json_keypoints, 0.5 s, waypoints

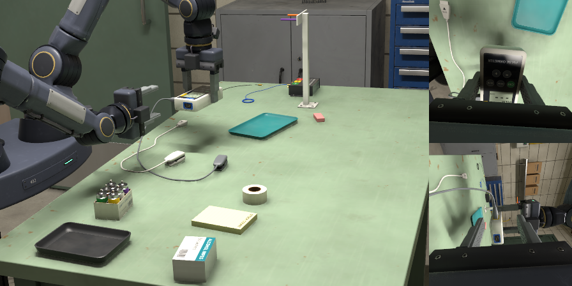R 413 109 960, 9 100 -1, 0 1 100, 57. L 481 229 948, -1 -1 -100, 100 -9 -1, 65. Camera 1268 -1308 1417, -42 85 -33, 90 43 -5
{"right": {"points": [403.3, -10.3, 960.3, 413.7, 109.0, 921.1, 413.3, 109.5, 998.2]}, "left": {"points": [482.2, 230.0, 1067.6, 523.4, 225.4, 947.3, 439.3, 233.4, 947.9]}}

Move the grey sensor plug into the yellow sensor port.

{"right": {"points": [384.9, -49.2, 1022.5, 394.9, 70.3, 983.6, 394.5, 70.6, 1060.6]}, "left": {"points": [529.9, 310.6, 1044.0, 565.8, 304.5, 923.7, 491.9, 315.5, 924.3]}}
